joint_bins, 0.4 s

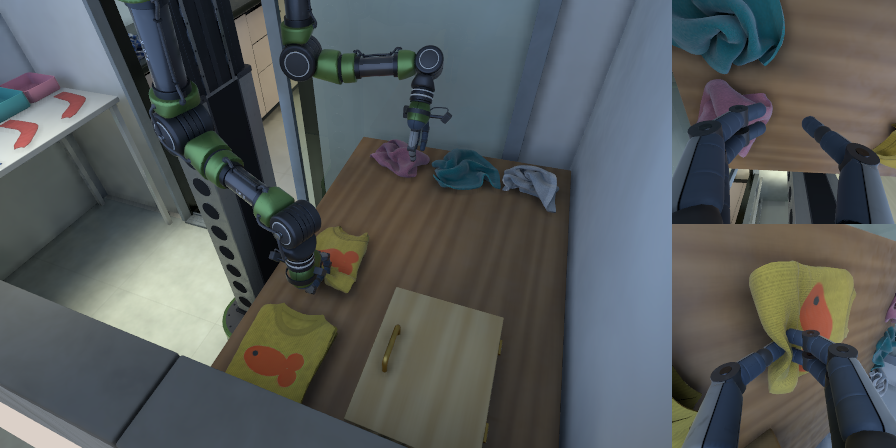R joints 13 -17 98 -6 -78 -109, 322 -215 51, -7 55 -83, -10 83 56, 0, tips 0 -6 143, 12 9 146, -12 9 146. L joints 18 -11 105 40 -101 83, 379 243 127, 0 0 -100, 9 -100 0, 40, tips 0 29 146, 12 -28 147, -12 -28 147. Torso joints 795. Base. Camera 704 -719 813, -39 61 -69, 87 48 -7

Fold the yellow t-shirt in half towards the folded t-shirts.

129 128 128 128 128 127 0 128 128 128 128 128 128 128 128 128 128 128 128 128 128 128 80 128 128 128 128 128 128 128 128 128 128 128 128 128
